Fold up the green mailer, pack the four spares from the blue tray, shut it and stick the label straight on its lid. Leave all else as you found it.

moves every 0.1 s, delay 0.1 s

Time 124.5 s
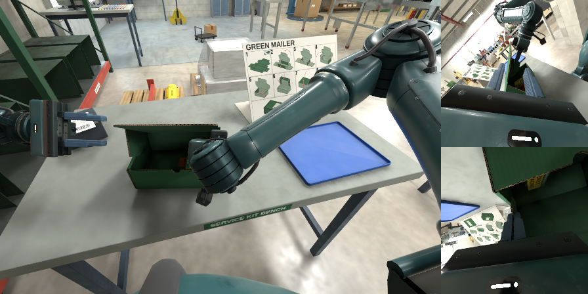C542 R499579341500555584400493505002e564521321 L443559330600501499499578437040e377552257

L530499499
L520500500500500500460
L509501501
L503501501
hold
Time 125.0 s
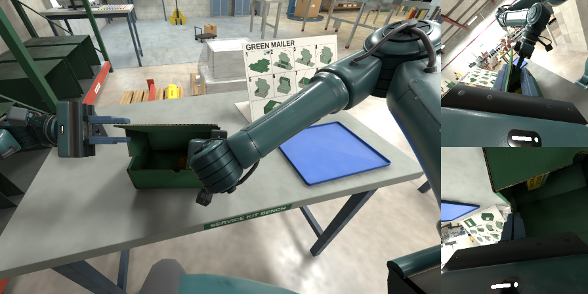C542 R499579341500555584400493505002e564521321 L452559330600500499500578437019e378554258

hold
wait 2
R501502501498501499500
hold
hold
R501502501498501499514
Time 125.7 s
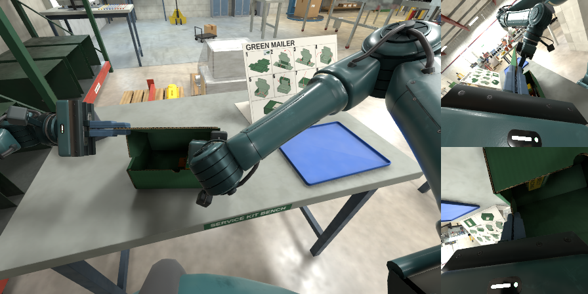C542 R499579341500554584400494505002e563521321 L452558331600499500501578438002e378554258

hold
hold
R499500500
R500496494498499499500
R501489484498498497500
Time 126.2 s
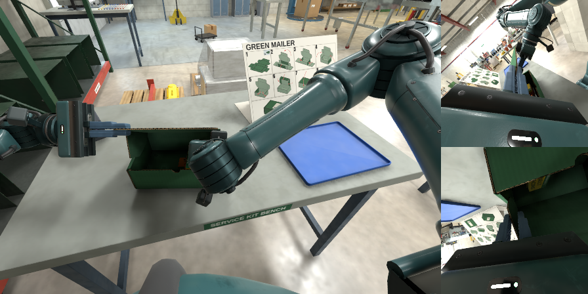C542 R499579341501556583400494505016e563521321 L452558330600499500501578438002e378554258

R507487483495495495500
R516490490490491494500
R524494497486489493500
R527495499485488493500
R529494506486483493524
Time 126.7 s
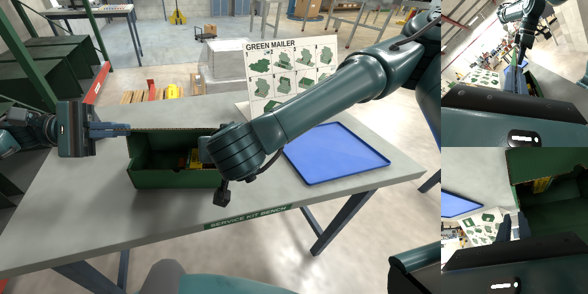C542 R506574335497568573400504491016e580516315 L452558330600499500500578437002e378554258

R534493517490475494500
R531494529493470495500e567511459
R520496540494468496500
R507498547494468496500 L500509495504501501500
R500500548494469495500 L500521487513500501500
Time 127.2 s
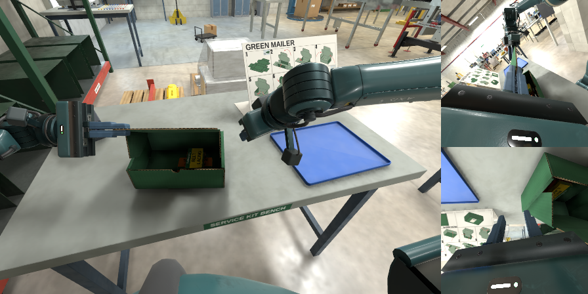C542 R520571349473580553417509445040e607520300 L452559330600499499500578438002e378554258

R495501547495469495500 L500531481519500501500
R490501547495469495500 L499536481522500500500
R483504543494468495500 L499538484522500500500e499515488
R472508536494468495500 L499539488522500500500
R463511527495469496500 L499533492519500500500
